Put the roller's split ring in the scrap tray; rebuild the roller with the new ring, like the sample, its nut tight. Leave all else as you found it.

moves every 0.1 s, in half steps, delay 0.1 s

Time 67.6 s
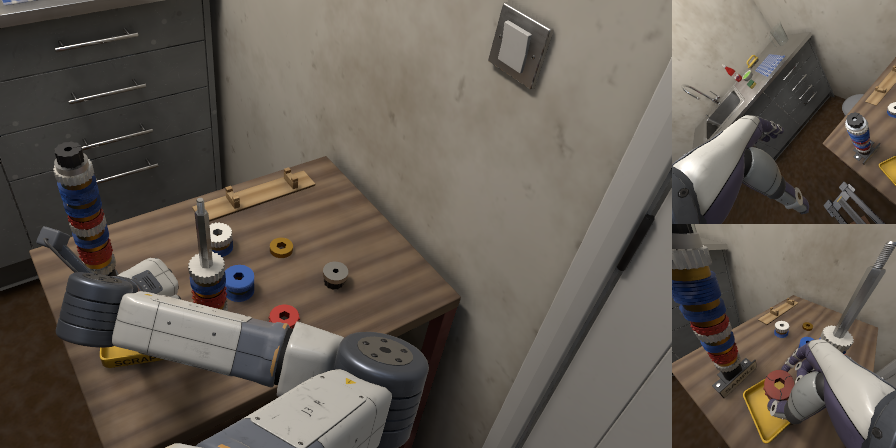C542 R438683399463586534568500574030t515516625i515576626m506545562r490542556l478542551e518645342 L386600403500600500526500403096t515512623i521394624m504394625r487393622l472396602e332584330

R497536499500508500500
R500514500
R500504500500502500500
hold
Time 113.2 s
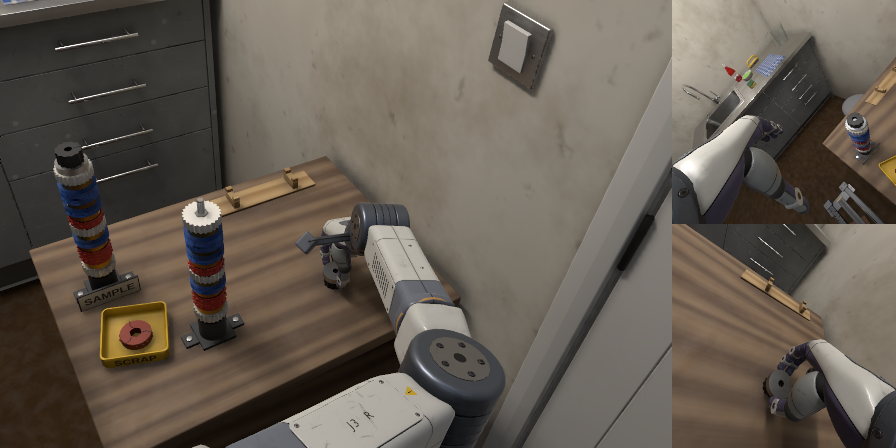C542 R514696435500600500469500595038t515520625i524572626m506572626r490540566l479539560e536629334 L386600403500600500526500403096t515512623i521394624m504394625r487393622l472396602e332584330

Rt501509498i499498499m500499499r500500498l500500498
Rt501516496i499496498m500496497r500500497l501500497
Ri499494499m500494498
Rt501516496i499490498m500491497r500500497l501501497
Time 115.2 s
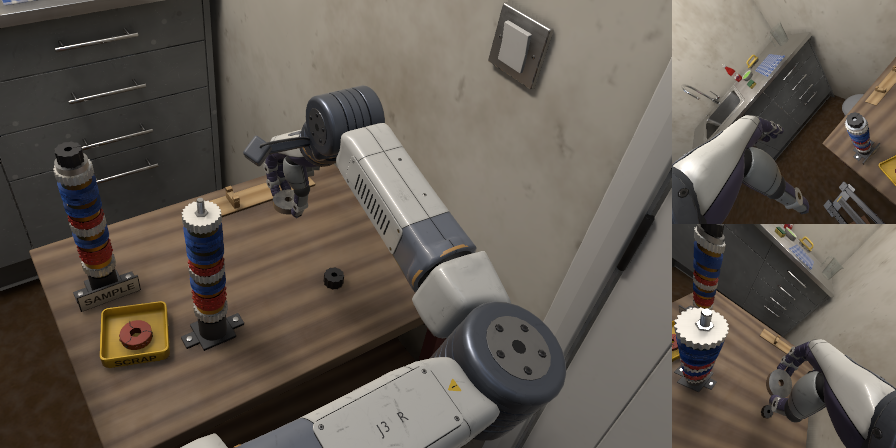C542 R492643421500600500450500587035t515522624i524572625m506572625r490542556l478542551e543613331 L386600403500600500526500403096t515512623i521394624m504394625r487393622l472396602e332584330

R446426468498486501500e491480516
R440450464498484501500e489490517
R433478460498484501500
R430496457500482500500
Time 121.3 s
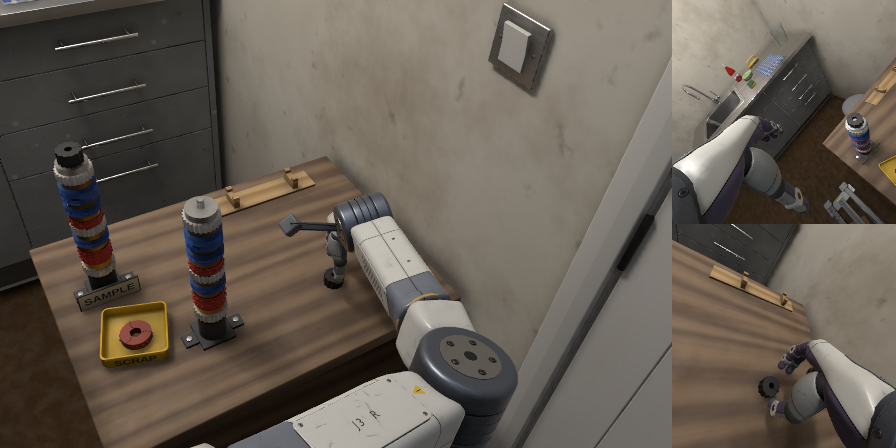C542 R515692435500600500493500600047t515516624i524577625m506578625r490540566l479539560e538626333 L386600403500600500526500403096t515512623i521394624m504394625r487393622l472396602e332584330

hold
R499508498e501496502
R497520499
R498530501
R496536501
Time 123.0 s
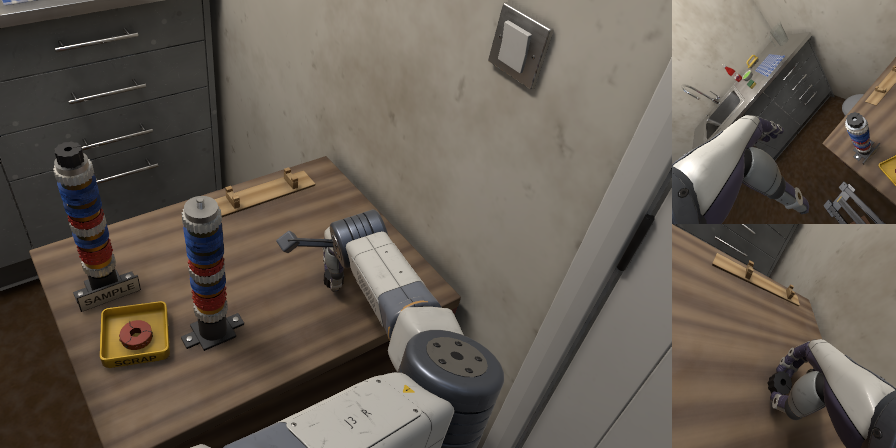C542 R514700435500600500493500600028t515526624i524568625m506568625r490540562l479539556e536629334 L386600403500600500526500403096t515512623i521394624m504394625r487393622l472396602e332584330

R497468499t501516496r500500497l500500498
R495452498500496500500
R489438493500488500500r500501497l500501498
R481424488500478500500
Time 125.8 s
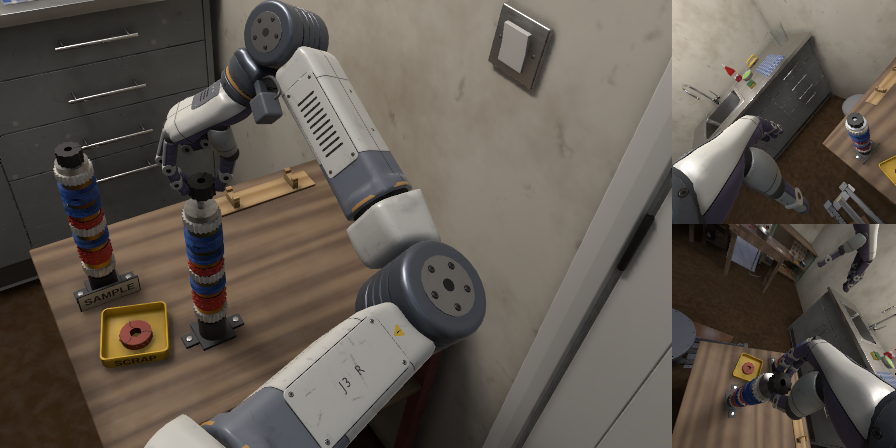C542 R466627405500600500400500494027t515526624i524568625m506567625r490542556l478542551e528611347 L386600403500600500526500403096t515512623i521394624m504394625r487393622l472396602e332584330

hold
Rt500516496r500501500
hold
R500502500
R501506502
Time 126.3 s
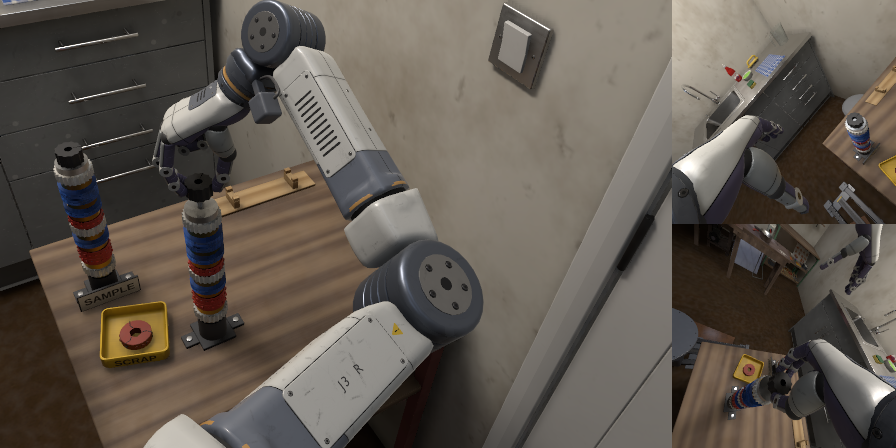C542 R466627405500600500400500493027t515526624i524568625m506567625r490543556l478542551e528612348 L386600403500600500526500403096t515512623i521394624m504394625r487393622l472396602e332584330

R501512502
R501516502
R500514500
R500512500
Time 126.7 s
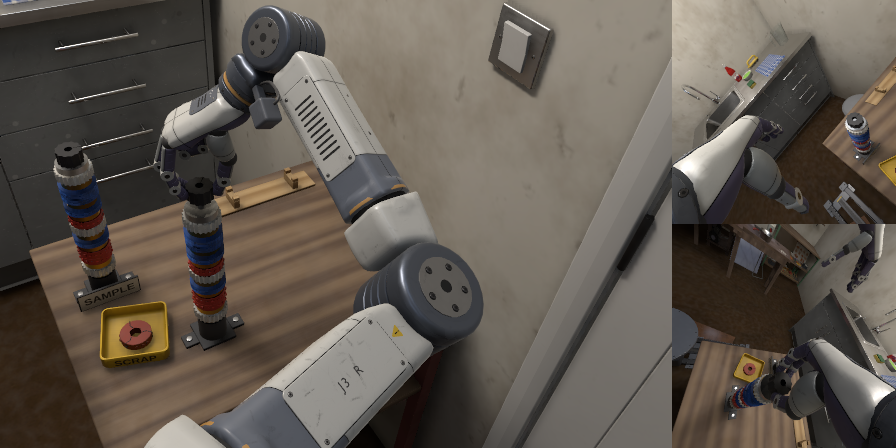C542 R466629405500600500400500493027t514525624i524568625m506567625r490543556l478542551e528612347 L386600403500600500526500403096t515512623i521394624m504394625r487393622l472396602e332584330

R500508500
hold
hold
hold
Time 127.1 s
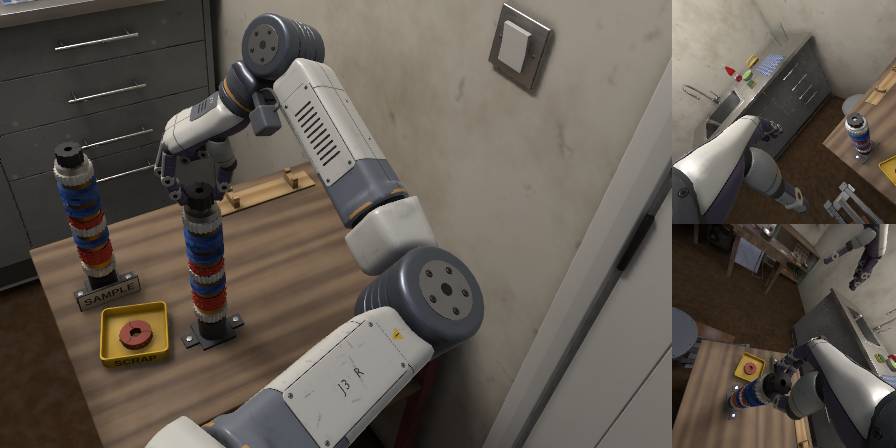C542 R466631405500600500400500493027t514526624i524568625m506568625r490543556l478542551e528613347 L386600403500600500526500403096t515512623i521394624m504394625r487393622l472396602e332584330

R500502500
R500504500500504500500
R500504500500526500500
R501502502500552500500
R503502501500578500500
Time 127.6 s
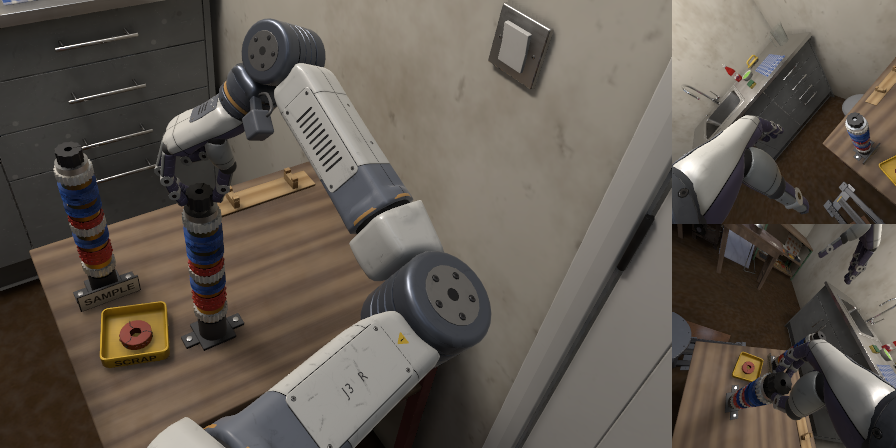C542 R466631405500600500401500512027t514525624i524568625m506567625r490543556l478542551e532613344 L386600403500600500526500403096t515512623i521394624m504394625r487393622l472396602e332584330

R503504501500596500500
R501504502502604499500
R501502502500606500500
R501502502500606500500e505486496
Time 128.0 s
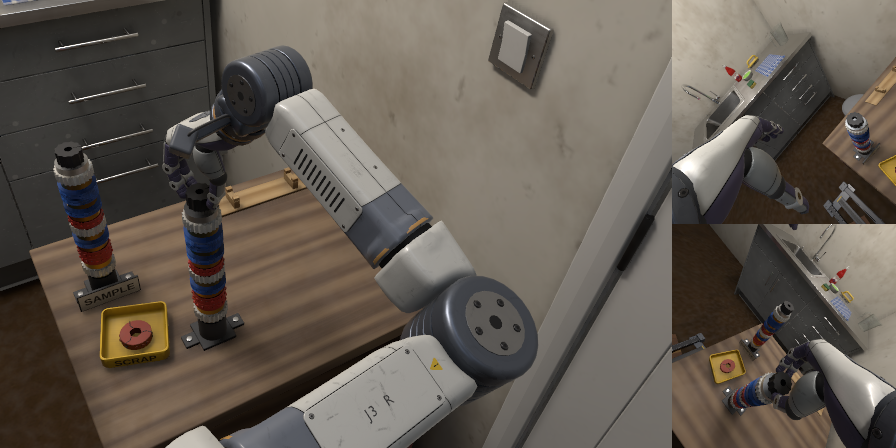C542 R466631405500600500427500568027t514525624i524568625m506567625r490543556l478542551e538612337 L386600403500600500526500403096t515512623i521394624m504394625r487393622l472396602e332584330

R501504502500606500500
R501502502500606500500
R501502502500602500500
R501502502500588500500t503516496i498491497m501492497
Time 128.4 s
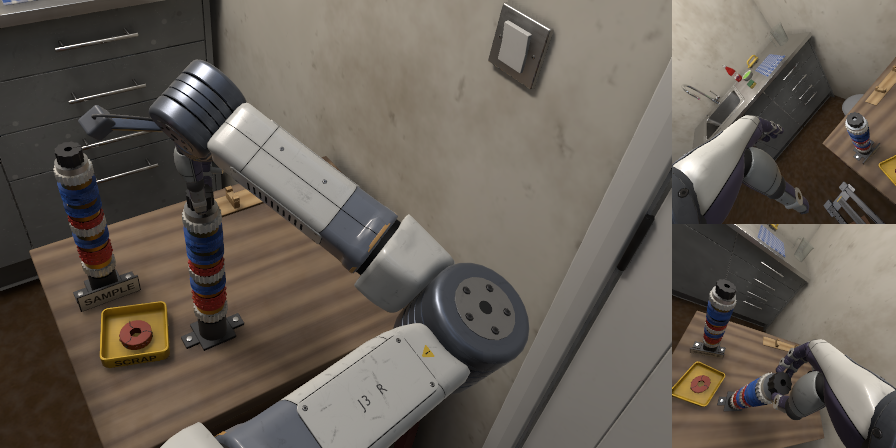C542 R466631405500600500494500600027t514525624i524567625m506567625r490543556l478542551e537610339 L386600403500600500526500403096t515512623i521394624m504394625r487393622l472396602e332584330

R501502502500568500500
R503498501499538498500
R501494502499516498500
R501494502
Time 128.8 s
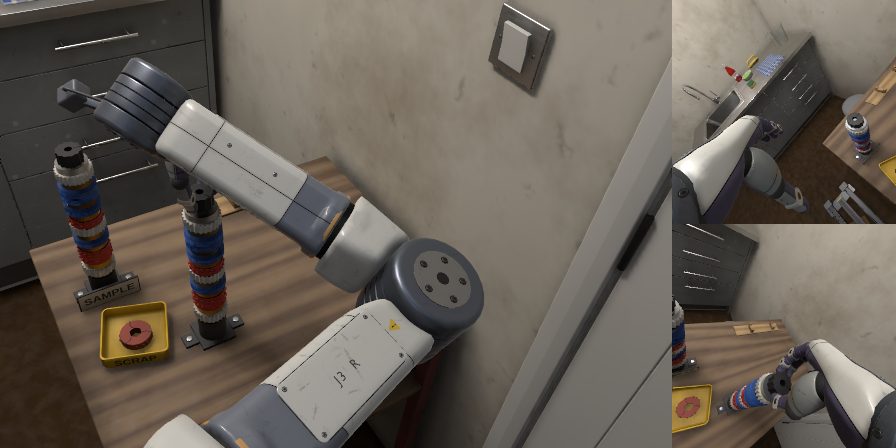C542 R466631405500600500535500594028t515525624i524567625m507567625r490543556l478542551e528611347 L386600403500600500526500403096t515512623i521394624m504394625r487393622l472396602e332584330

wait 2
R500498500t501509498i499496499m500497499
Rt500499500i500499500m500499500
Rt500498500i500502500m500502500
R501500502500496500500t500496500i500504500m500504500
R503500508500484500500t500494500i500508500m500509500r500499502l500499501
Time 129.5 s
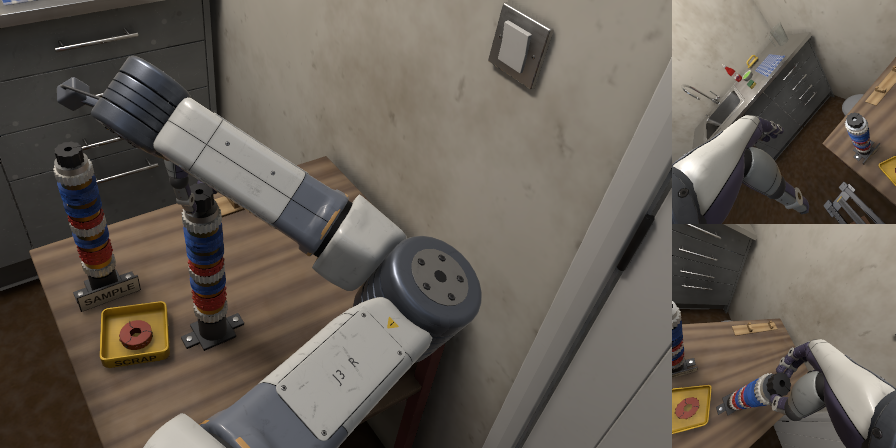C542 R466631405500600500535500593032t515522625i524569625m507568625r490543556l478542551e527611348 L386600403500600500526500403096t515512623i521394624m504394625r487393622l472396602e332584330

R502498516500470500500t500494500r500500504l501497503e520490484
R487498524500464500500t500495500m499505500r500499504l500499504e512494492
R474500528500462500500r500498507l500499503
R474502535500462500500t501503499r500498505l500499506
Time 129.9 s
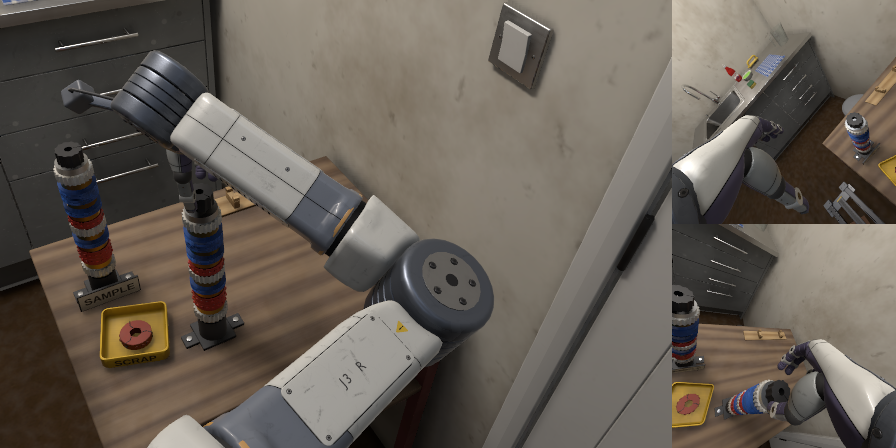C542 R464630409500600500515500599050t514511625i524576625m507576625r490542560l478540554e530610346 L386600403500600500526500403096t515512623i521394624m504394625r487393622l472396602e332584330

R485502541500462500500t502507499r500499504
R501502538501462502500t500512499r500500502
R517502530501462502500t496514499
R532502512500462500500t492512499r500500501
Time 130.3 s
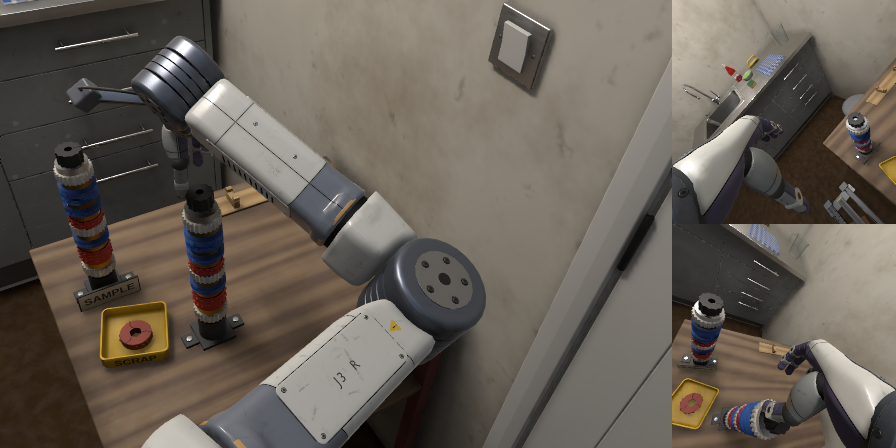C542 R461630416500600500487500599049t524512624i524576625m506576625r490540565l478539559e529611347 L385600403500600500526500403096t515512623i521394624m504394625r487393622l472396602e332584330

R538504493500462500500t489507500
R529504473500460500500t489500500
R514504457500460500500t493494501
R496504453500460500500t496491502l501500500
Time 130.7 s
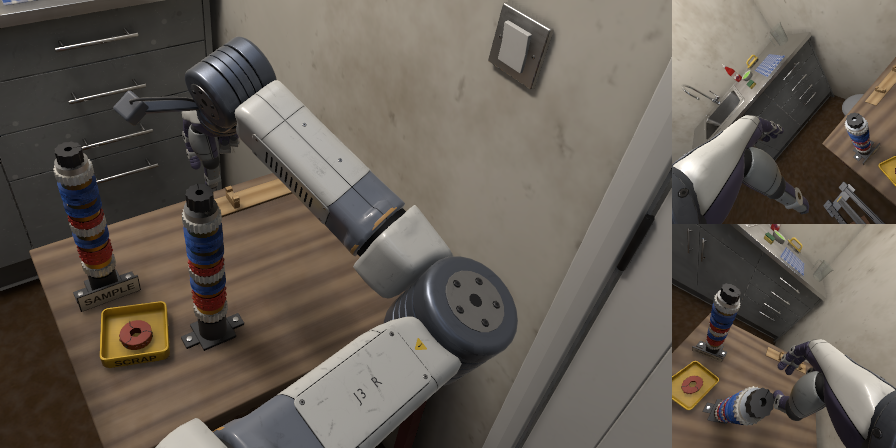C542 R467631414500600500460500592033t512528622i524576625m506577625r490540566l478539559e534611342 L386600403500600500526500403096t515512623i521394624m504394625r487393622l472396602e332584330

R483502457500464500500t500490502
R482502474498478501500t504491502
R490500491t507494501
Rt506497500
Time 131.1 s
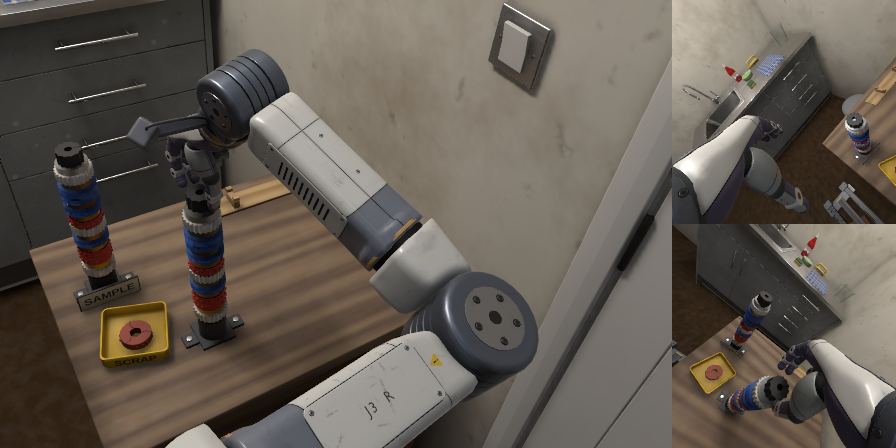C542 R465631407500600500442500581046t510516625i524576625m506577625r490540566l479539559e538611337 L386600403500600500526500403096t515512623i521394624m504394625r487393622l472396602e332584330

Rt505499500
R497500499500498500500t504501500
R482500496500484500500t502502500
R464500494500470500500t500503500
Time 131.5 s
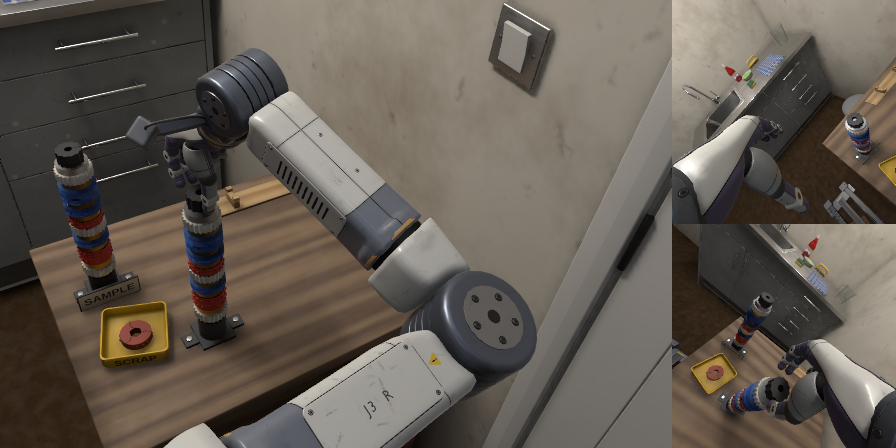C542 R464631407500600500440500580048t516514625i524576625m506577625r490540566l479539559e538611338 L386600403500600500526500403096t515512623i521394624m504394625r487393622l472396602e332584330

R457502505500464500500t500504500
R459502517500462500500t500506500e467504533
R473502526500462500500t499509499e470498530
R489502534500462500500t496511499e473504525
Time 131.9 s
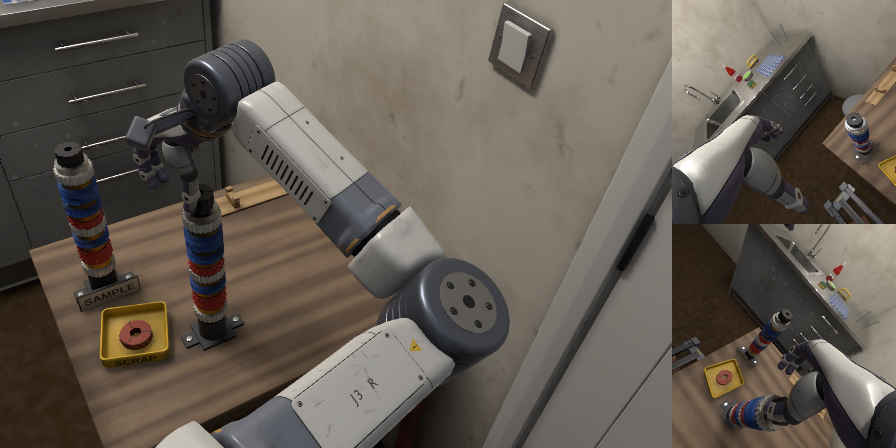C542 R456631407500600500421500562050t520511625i524576625m506577625r490540566l479539559e533612343 L386600402500600500526500403096t515512623i521394624m504394625r487393622l472396602e332584330

R511502530502462499500t492510499e479504518
R529502522502460499500t488506499
R541502502500462500500t489499500
R543504483500462500500t492493500
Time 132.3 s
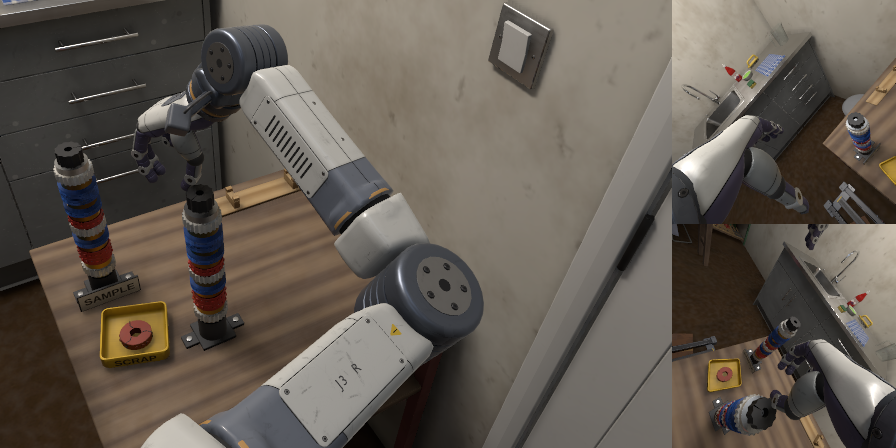C542 R457631412500600500407500538033t515528623i524576625m506577625r490540566l479539559e528613347 L385600403500600500526500403096t515512623i521394624m504394625r487393622l472396602e332584330

R535504466500462500500t497489501
R524502460500464500500t501487502
R511502471498476501500t506489502
R504500486t509494502
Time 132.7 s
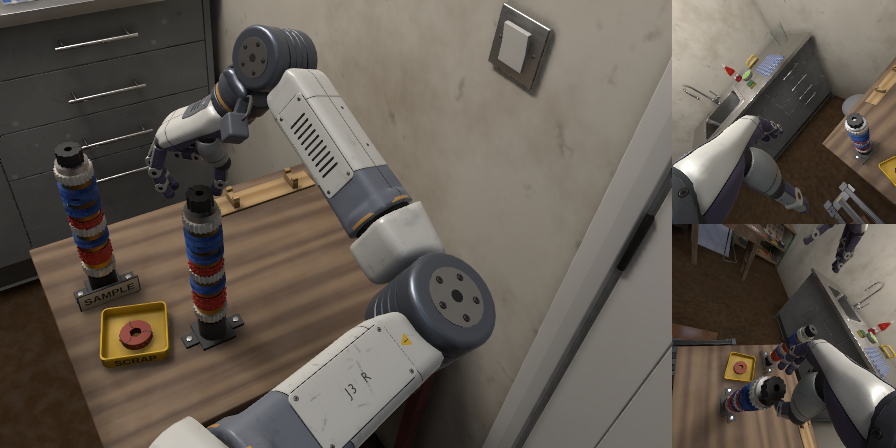C542 R463631406500600501401500513044t507517623i524576625m506577625r490540566l479539559e531613345 L386600403500600500526500403096t515512623i521394624m504394625r487393622l472396602e332584330

Rt507497501
Rt504502500
Rt502504500
Rt500504500
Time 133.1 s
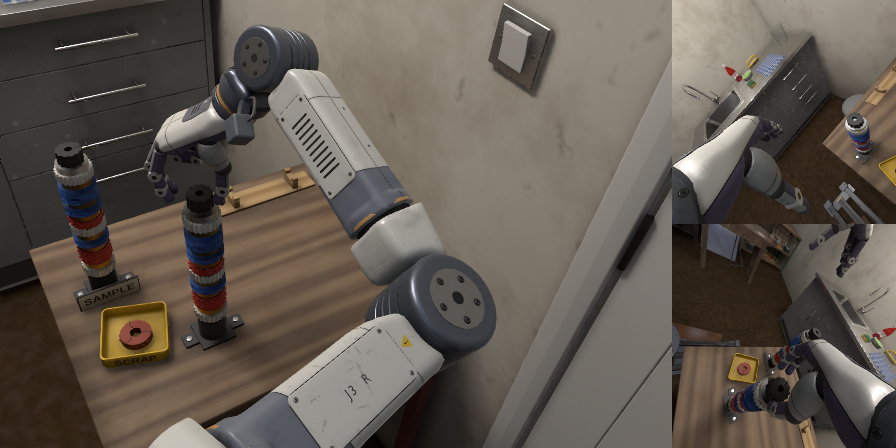C542 R463631405500600500401500511047t515514625i524576625m506577625r490540566l479539559e531613345 L386600403500600500526500403096t515512623i521394624m504394625r487393622l472396602e332584330

R495500491500498500500t500503500
R481502477500496500500
R468502475500494500500t500503499
R459500485500492500500t501506499
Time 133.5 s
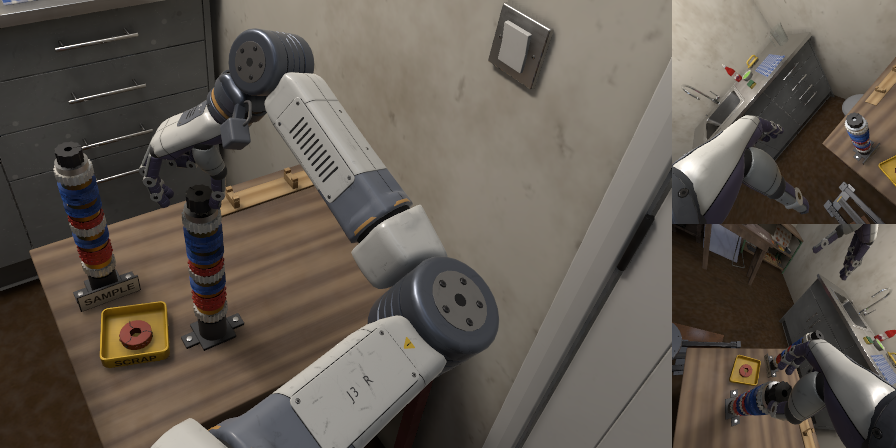C542 R462631403500600500400500509049t514513625i524576625m506577625r490540566l479539559e531614344 L386600403500600500526500403096t515512623i521394624m504394625r487393622l472396602e332584330

R455500505500490500500
R462500524500490500500t499511499
R479500537500492500500t494512499
R503502544502492499500
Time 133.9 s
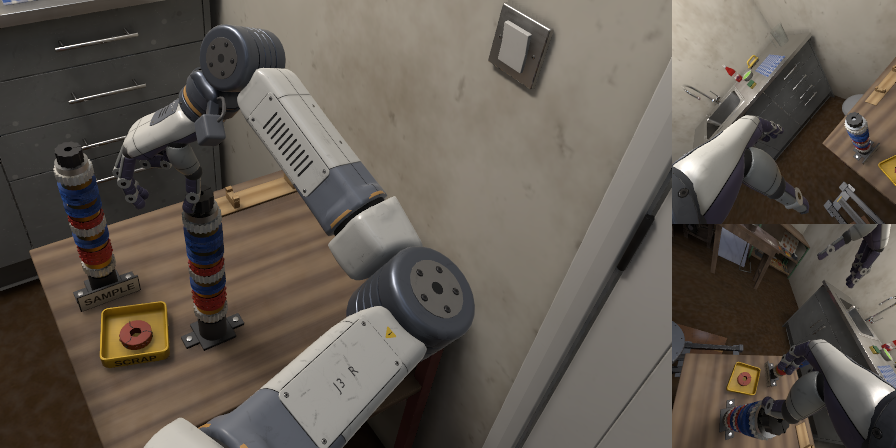C542 R454631404500600499400500503040t524521624i524576625m506577625r490540566l479539559e525615350 L386600402500600500526500403096t515512623i521394624m504394625r487393622l472396602e332584330

R527502535502490499500t488502500
R544504516500490500500t491496500
R549504495500492500500t494491501
R543504476500492500500t499487502e531494478
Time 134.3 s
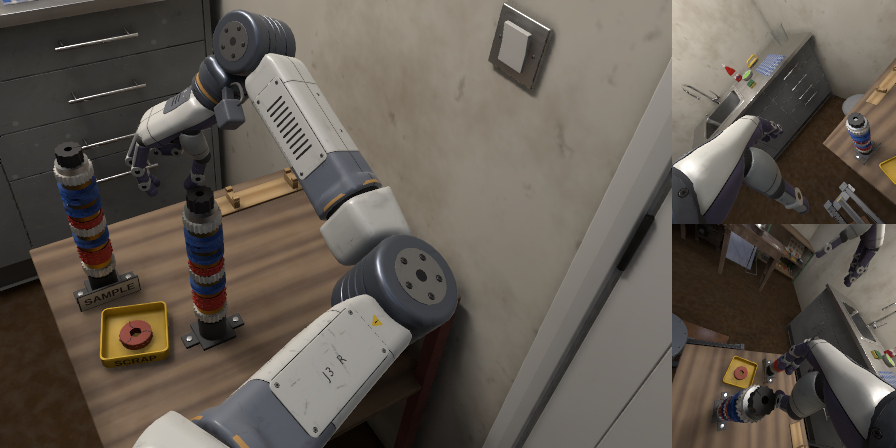C542 R458631409500600500400500497032t510530622i524576625m506577625r490540566l479539559e523614351 L385600403500600500526500403096t515512623i521394624m504394625r487393622l472396602e332584330

R530502472500494500500t504486503
R514500480t509490502
Rt509495501
Rt505500500
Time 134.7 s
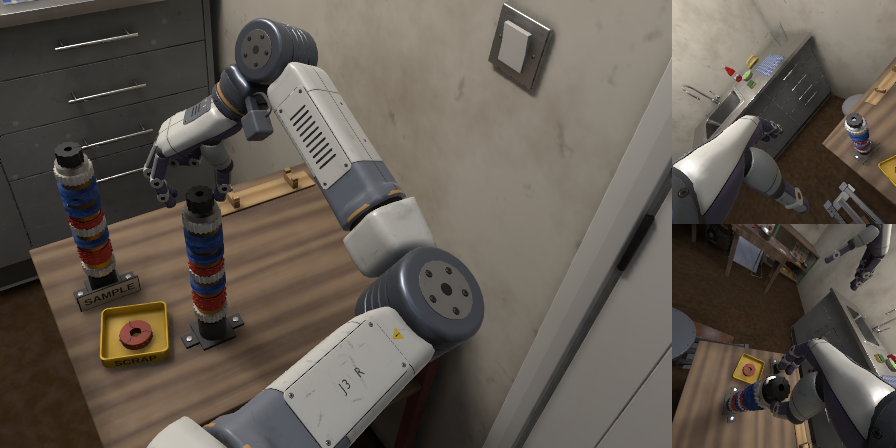C542 R464632405500600500400500494047t512515624i524576625m506577625r490540566l479539559e528613347 L386600403500600500526500403096t515512623i521394624m504394625r487393622l472396602e332584330

Rt502503500
hold
R499500496t500503500
R490500483t500503500
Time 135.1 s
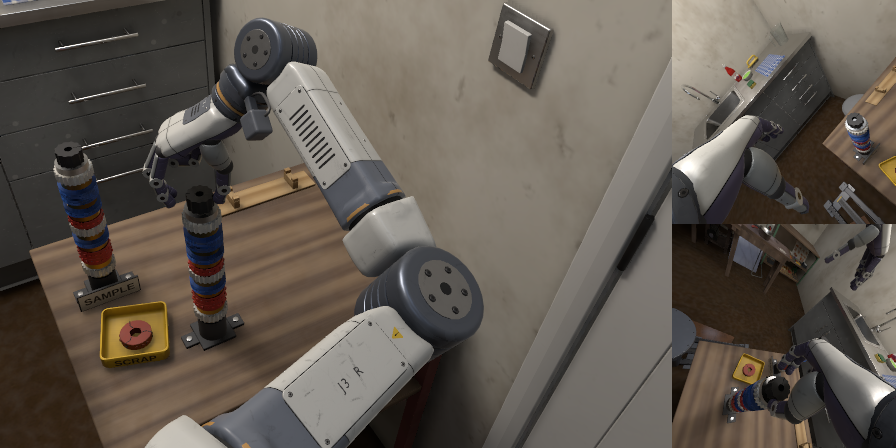C542 R464632405500600500400500494046t515515625i524576625m506577625r490540566l479539559e528613347 L386600403500600500526500403096t515512623i521394624m504394625r487393622l472396602e332584330

R479500471
R466500476t501504500
R456500490t502507499
R455500512500498500500t500509499
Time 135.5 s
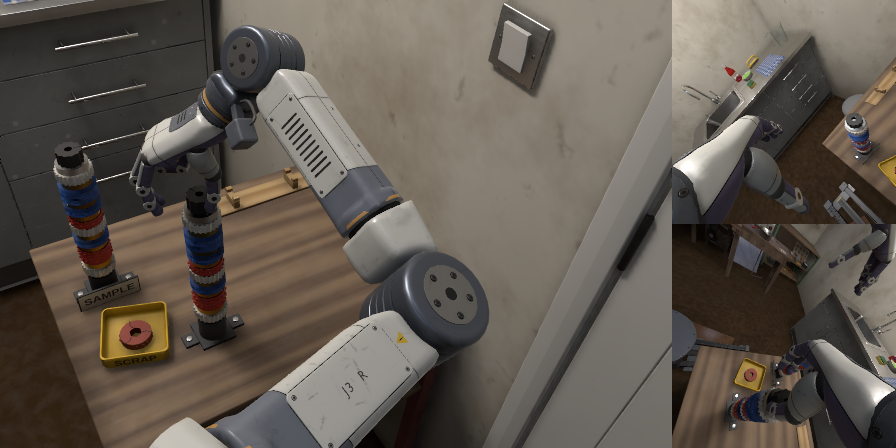C542 R459632400500600500400500494051t517511625i524576625m506577625r490540566l479539559e529614346 L386600403500600500526500403096t515512623i521394624m504394625r487393622l472396602e332584330

R464502530t497511499
R488502543t492509499
R512502547
R535504532t489499500
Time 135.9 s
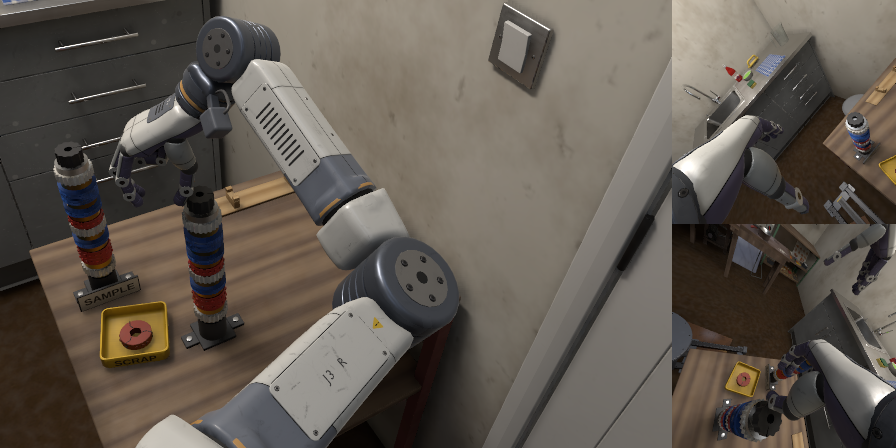C542 R454631406500600500400500493035t520526623i524576625m506577625r490540566l479539559e523614351 L385600403500600500526500403096t515512623i521394624m504394625r487393622l472396602e332584330

R547504513t492493501
R547504490t495488501
R539504473t501485502
R523502475t507486502
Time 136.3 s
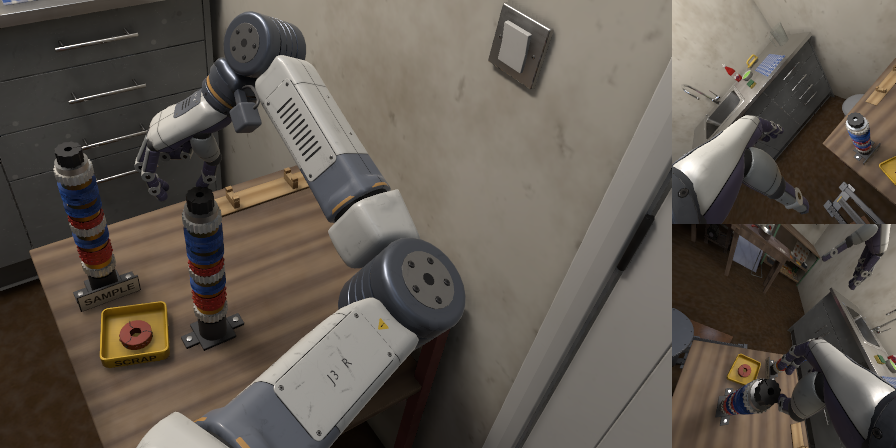C542 R461632407500600500400500493038t504524622i524576625m506577625r490540566l479539559e525614350 L386601403500600500526500403096t515512623i521394624m504394625r487393622l472396602e332584330

Rt510492502
Rt507497501
Rt504502500
Rt502504500
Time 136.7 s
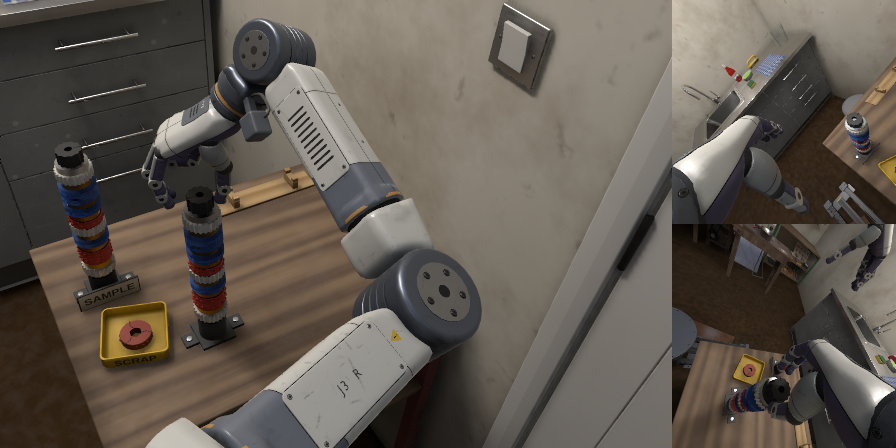C542 R463632405500600500400500493049t514513625i524576625m506577625r490540566l479539559e528614347 L386600403500600500526500403096t515512623i521394624m504394625r487393622l472396602e332584330

hold
R497500491t500504500
R487500477
R476500475t500504500
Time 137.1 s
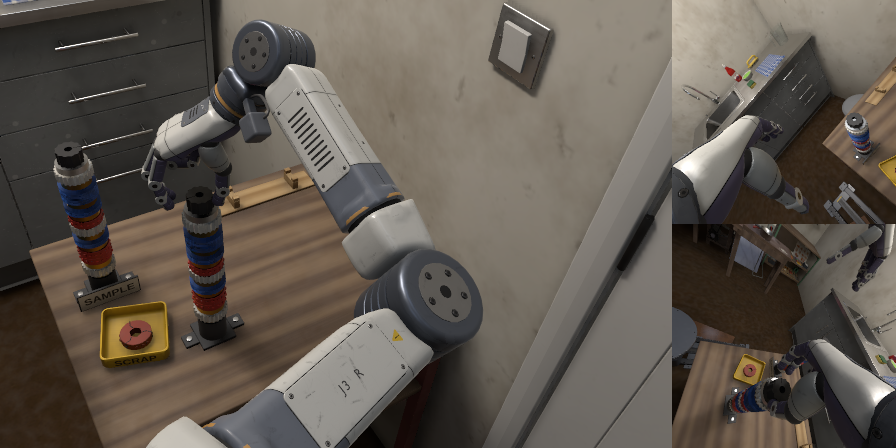C542 R463632404500600500400500493047t515515625i524576625m506577625r490540566l479539559e528614347 L386600403500600500526500403096t515512623i521394624m504394625r487393622l472396602e332584330

R464500481t501506500
R459500481e497496503
R466500470t499510499e505498496
R497500473t497509499e518496485
